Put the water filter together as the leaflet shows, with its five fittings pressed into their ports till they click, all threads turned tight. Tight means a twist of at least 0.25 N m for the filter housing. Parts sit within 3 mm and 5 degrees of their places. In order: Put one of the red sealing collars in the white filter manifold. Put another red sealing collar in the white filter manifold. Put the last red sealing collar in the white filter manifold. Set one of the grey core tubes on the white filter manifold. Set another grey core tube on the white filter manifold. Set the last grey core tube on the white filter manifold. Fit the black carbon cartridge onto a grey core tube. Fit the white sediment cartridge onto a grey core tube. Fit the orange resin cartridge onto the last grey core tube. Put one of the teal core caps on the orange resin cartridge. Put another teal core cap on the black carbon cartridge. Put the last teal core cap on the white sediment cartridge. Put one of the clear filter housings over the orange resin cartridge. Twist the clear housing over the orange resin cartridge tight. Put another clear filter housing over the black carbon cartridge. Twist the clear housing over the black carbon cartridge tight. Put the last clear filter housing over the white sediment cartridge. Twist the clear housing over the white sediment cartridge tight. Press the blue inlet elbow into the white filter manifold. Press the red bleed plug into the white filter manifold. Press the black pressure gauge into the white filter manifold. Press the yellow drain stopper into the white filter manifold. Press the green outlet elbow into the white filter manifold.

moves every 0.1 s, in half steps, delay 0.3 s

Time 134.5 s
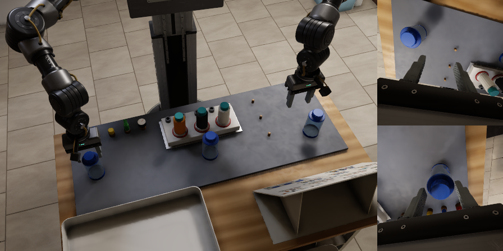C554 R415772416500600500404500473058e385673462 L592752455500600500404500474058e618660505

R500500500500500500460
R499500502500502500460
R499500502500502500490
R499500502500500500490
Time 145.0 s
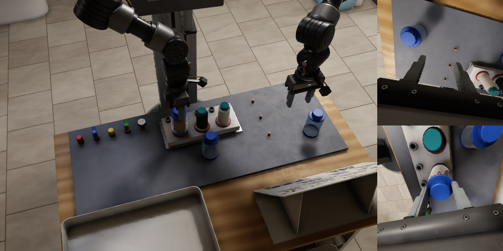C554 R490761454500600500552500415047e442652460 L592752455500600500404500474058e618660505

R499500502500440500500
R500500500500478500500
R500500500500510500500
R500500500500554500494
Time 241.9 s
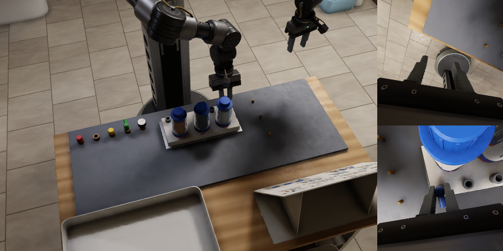C554 R534785482509594468404500473017e484686480 L602752523500600500411500455050e633657568

R499512502
R499506502
R499500502
hold
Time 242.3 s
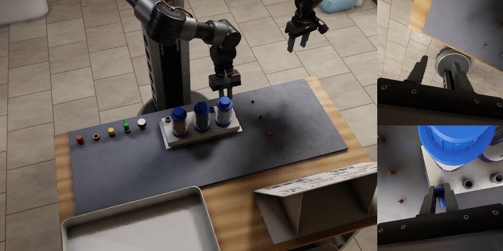C554 R534785482509594468404500473017e483686480 L602752523500600500411500455050e633657568

R499498502
hold
hold
R499502502502500501515
R499504502
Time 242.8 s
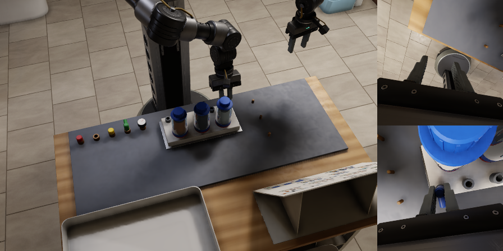C554 R534785482508595469404500473017e483686480 L602752523500600500411500455050e633657568

hold
R500502500
hold
hold
hold
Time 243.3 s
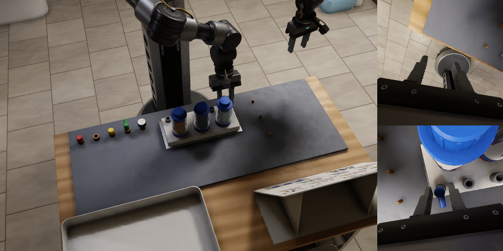C554 R534785482508595469404500473032e483686480 L602752523500600500411500455050e633657568

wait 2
R500476500
R500450500
R500430500
R493430500500500500505
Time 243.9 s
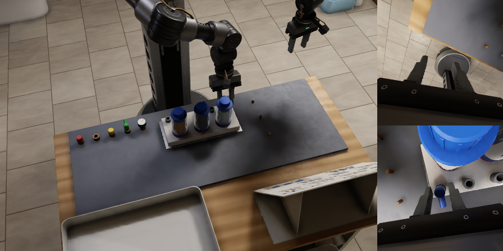C554 R534785482508595470404500473032e483686480 L602752523500600500411500455050e633657568

R466448493
R433470484e447464465
R403492475
R386502470
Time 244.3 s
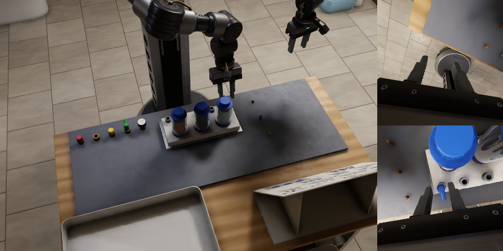C554 R534772482508595470404500473033e480676477 L602752523500600500411500455050e633657568

R378508472
R378512472
R379512473
R379512473e391500467
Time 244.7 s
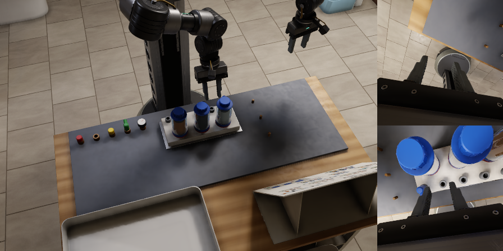C554 R518770478508595470404500473037e469674470 L602752523500600500411500455050e633657568

R379512473
R381512474
R379512473
R379514473
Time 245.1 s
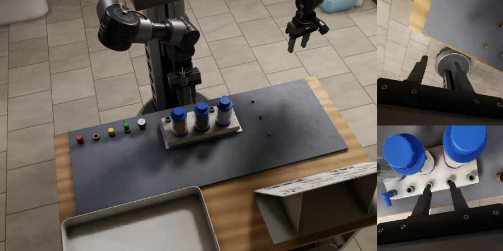C554 R494773473508595470404500473037e448674462 L602752523500600500411500455050e633657568

R379514473e356508506
R379514473e351506517
R379514473
R381516474e339526547
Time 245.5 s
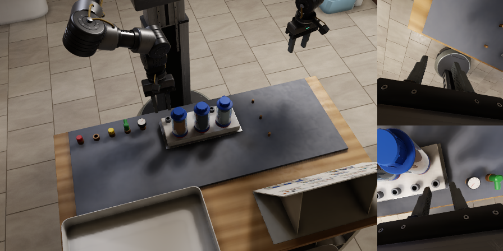C554 R471775467508595470404500473037e423676459 L602752523500600500411500455050e633657568

R382512473e338530562
R379514473e346524575
R379514473
R382512473
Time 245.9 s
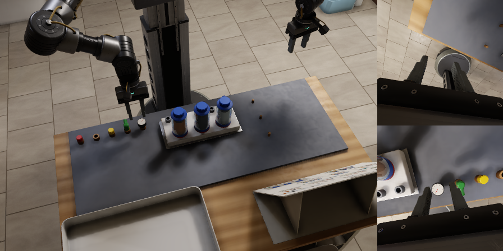C554 R448778462508595470404500473037e393678465 L602752523500600500411500455050e633657568

R382516473
R381518474
R385518475e428498577
R394516476
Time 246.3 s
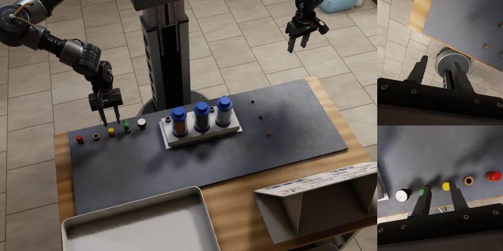C554 R422781456508595470404500473037e361682484 L602752523500600500411500455050e633657568

R421514480
R445512488
R473508493
hold
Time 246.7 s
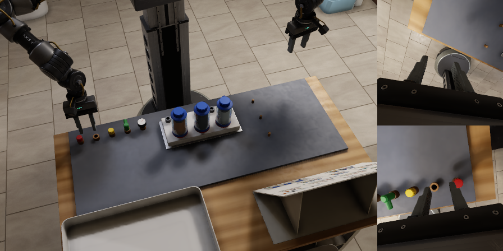C554 R403784452508595470404500473037e350682495 L602752523500600500411500455050e633658568

hold
hold
hold
R500518497
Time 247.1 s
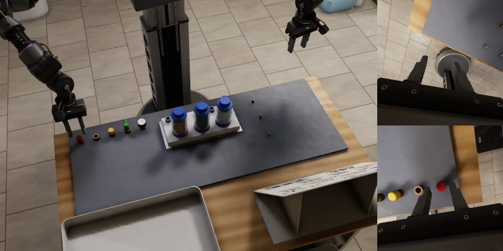C554 R395786450508595470404500473037e347683499 L602752523500600500411500455050e633657568

R499536494e512518486
R499540494e512520486
R500528497
R500514500
hold
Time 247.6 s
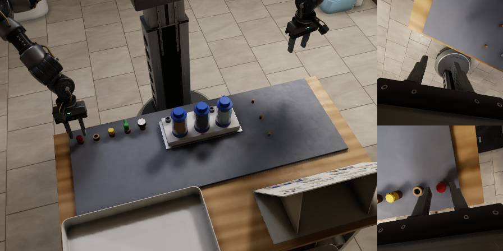C554 R395789449508595470404500473037e348684498 L602752523500600500411500455050e633658568

hold
R500500500500500500463
hold
hold
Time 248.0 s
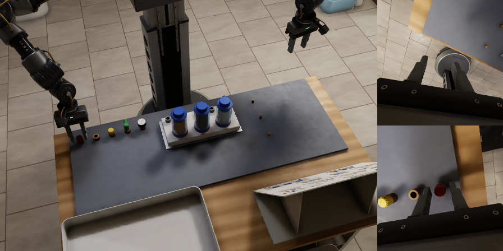C554 R395793449508595470404500473037e349686497 L602752523500600500411500455050e633658569

hold
hold
hold
hold
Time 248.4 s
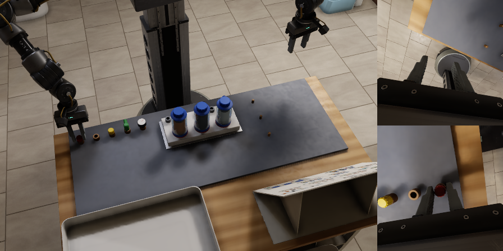C554 R395793449508595470404500473020e349686497 L602752523500600500411500455050e633658569

hold
R502474501
R509450501
R540440509
R573446518
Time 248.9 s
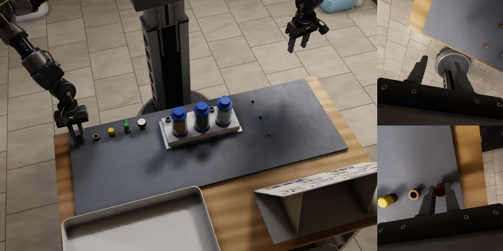C554 R395793449508595470404500473019e349686497 L602752523500600500411500455050e633658569

R601458523
R611470523
R619480526e583492414
R618484527e598490410
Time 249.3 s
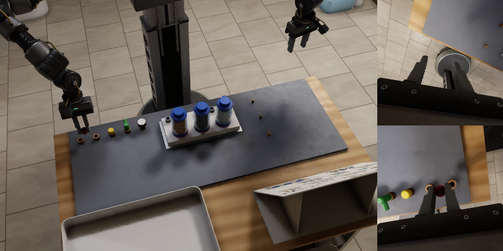C554 R404782451508595469404500474019e349684496 L602752523500600500411500455050e633658569

R617488529
R617490529
R618490527
R618492527
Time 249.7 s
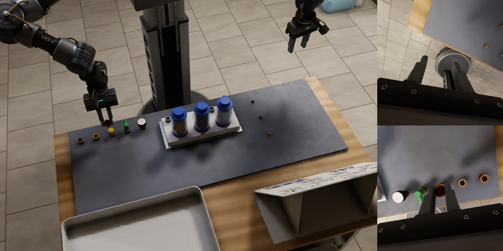C554 R426778456508595470404500474019e364682481 L602752523500600500411500455050e633657568

R616496526
R618496527
R617496529
R617496529e653488479
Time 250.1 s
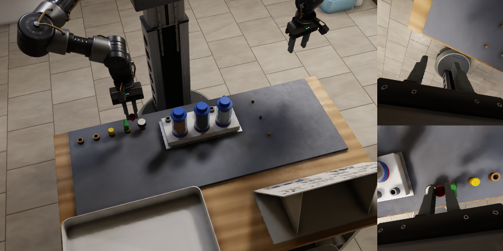C554 R449776462508595470404500473019e388682466 L602752523500600500411500455050e633658568

R617498529e649488491
R618498527
R618500527
R616500526e636476523
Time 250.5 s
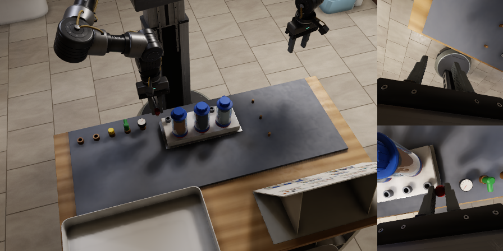C554 R472776467508595470404500474019e418681459 L602752523500600500411500455050e633658568

R616502526
R615502528
R612504528
R603506524
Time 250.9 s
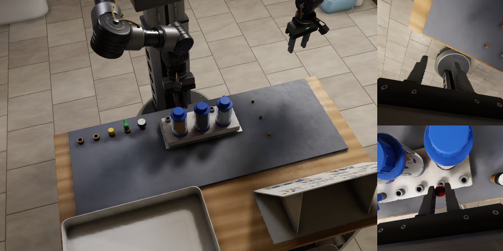C554 R497776473508595470404499474019e451678463 L602752523500600500411500455050e633658569

R578506518
R551508514
R525504506
hold
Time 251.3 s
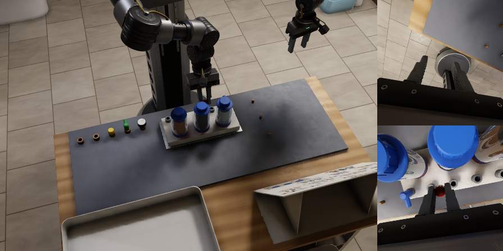C554 R516777477507595470404499474019e465680468 L602752523500600500411500455050e633658569

hold
hold
hold
R500510500
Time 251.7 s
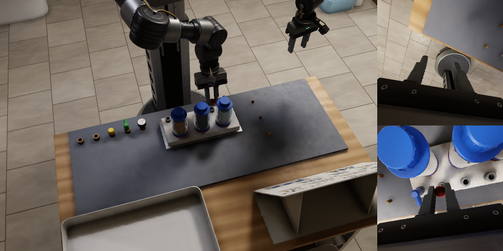C554 R521778478508595470404500473019e471681471 L602752523500600500411500455050e633658569

R498522499
R497530500
R498530499
R500528500
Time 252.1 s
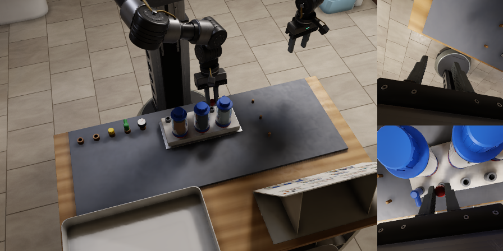C554 R521779478508595470404500474019e471682471 L602752523500600500411500455050e633658569

R500530503
R500526503
R500528503
R500530503
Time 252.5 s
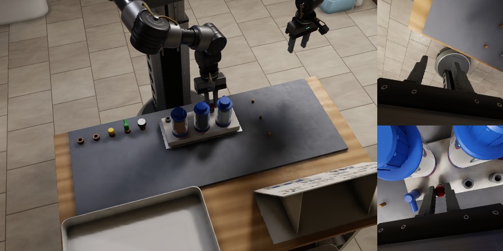C554 R520784478508595470404499474019e471686472 L602752523500600500411500455050e633658569

hold
hold
hold
hold
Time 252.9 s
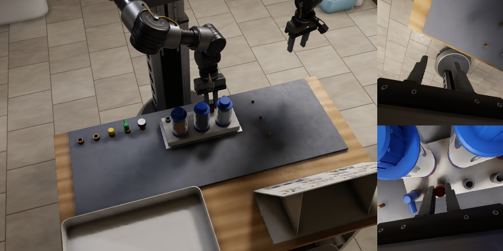C554 R520785478508594468404500474019e471688472 L602752523500600500411500455050e633658568

R500516503
R500508503e502496501
R500500503
R500496503
R500494503
hold
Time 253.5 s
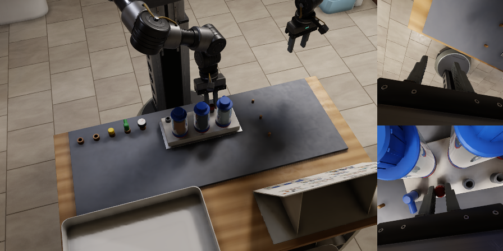C554 R520785478508595469404500474019e472687472 L602752523500600500411500455050e633657568

hold
hold
hold
R500496503500500500514
R500500503
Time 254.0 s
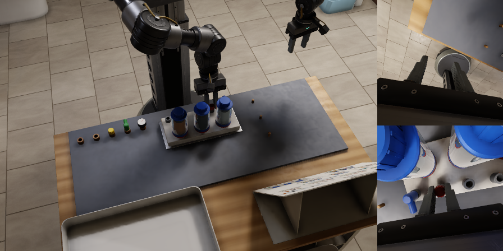C554 R520785478508595470404500474019e472686472 L602752522500600500411500455050e633657568

hold
hold
hold
hold
hold
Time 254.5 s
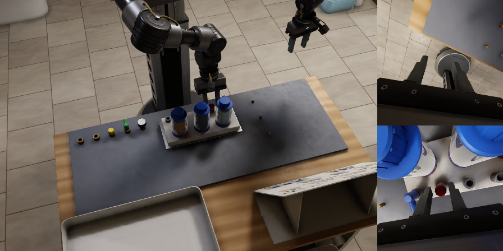C554 R521785478508595469404500474033e472687472 L602752523500600500411500455050e633657568

hold
R500476500
R494454498
R464446492
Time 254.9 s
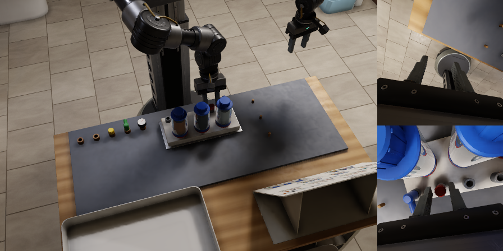C554 R520785478508595470404500474033e472687472 L602752523500600500411500455050e633657568

R428460488500500500516
R400478483
R387492479
R381504477502500501500
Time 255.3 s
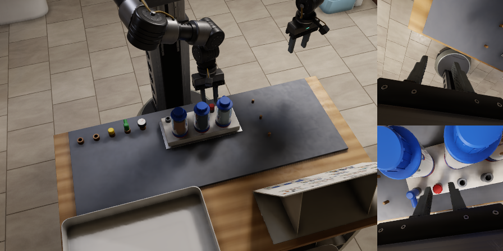C554 R517778477508595469404500474033e469682470 L602752523500600500411500455050e633657568

R383508478e394496469
R385512479
R383514481
R382516480
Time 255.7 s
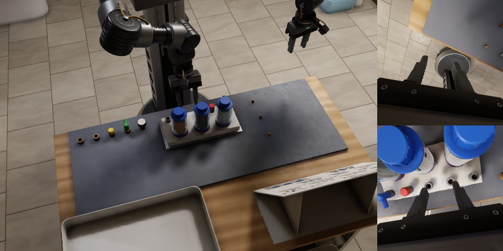C554 R495776473509595470404500474049e451679463 L602752523500600500411500455050e633657568

R383518478
R389520480e371512506
R400520483
R423520487
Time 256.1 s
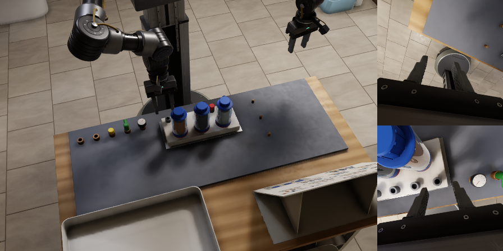C554 R473779469508595470404500474049e429680459 L602752523500600500411500455050e633658569

R450516491
R476510495
R491504499
hold
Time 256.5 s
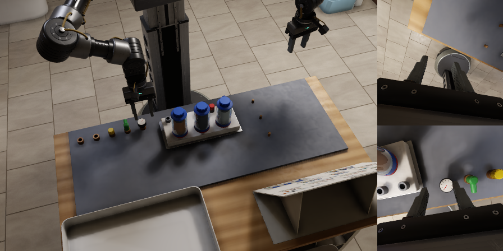C554 R454783466508595470404500474049e402683462 L602752523500600500411500455050e633657568

R500500500
hold
R501510498
R500530497
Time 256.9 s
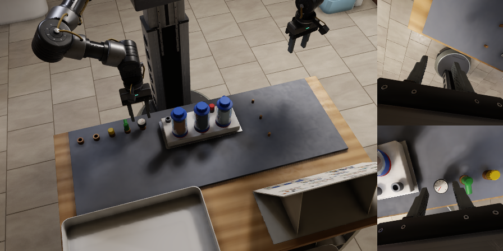C554 R453784466508595470404500474049e401684462 L602752523500600500411500455050e633657568

R500542497
R500540497
R501526498
hold
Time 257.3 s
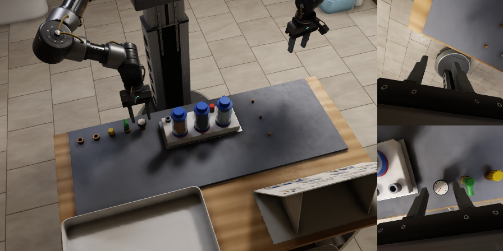C554 R453788465508595470404500474049e400688463 L602752523500600500411500455050e633657568

hold
hold
R500500500500500500460
R500500500500500500460
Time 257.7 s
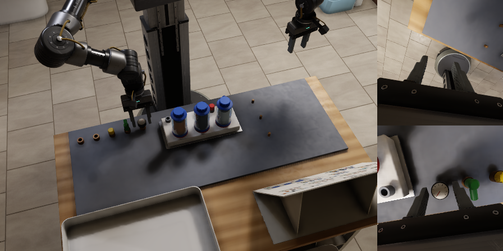C554 R453791465508595470404500474049e400691463 L602752523500600500411500455050e633657568

R500500500500500500460
R499500502500500500460
hold
hold
hold
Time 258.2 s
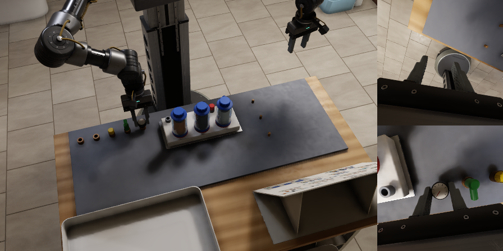C554 R453791465508595470404500474033e400690463 L602752523500600500411500455050e633657568

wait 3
R500476500
R507450500
R531430505e545440485
R561426511
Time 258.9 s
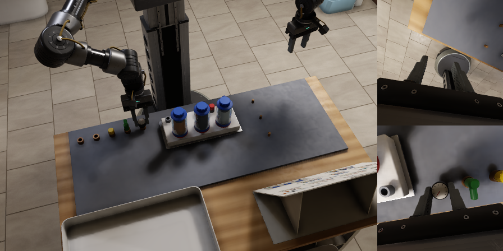C554 R453791465508595470404500474032e400691463 L602752523500600500411500455050e633657568

R587436515
R605452518
R614470520
R615478521
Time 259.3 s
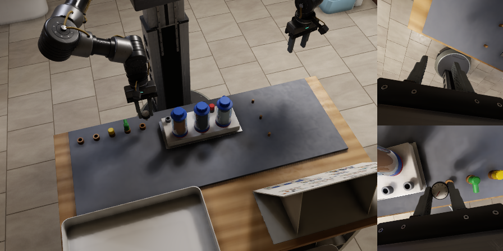C554 R460779467509595470404500474032e407681461 L602752523500600500411500455050e633657568

R615486521e628484513
R615492521e621490520
R613504521e610504524
R601516520e594518527
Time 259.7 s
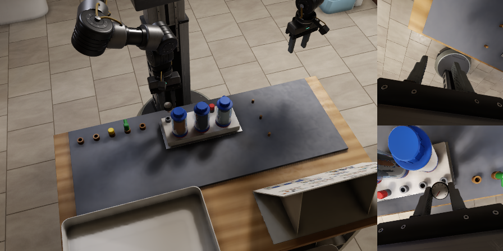C554 R485772471508595470404499474032e438675460 L602752523500600500411500455050e633657568

R574522513
R541522507
R516514502
hold
